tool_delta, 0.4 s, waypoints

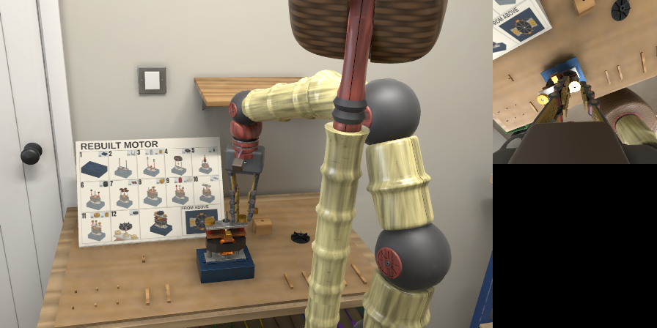R 17 585 1061, 1 100 0, 99 0 -16, 23. Base. Camera 766, 2 39 92, 100 -5 0

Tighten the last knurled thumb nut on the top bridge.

R498501501500500610492 B500500500
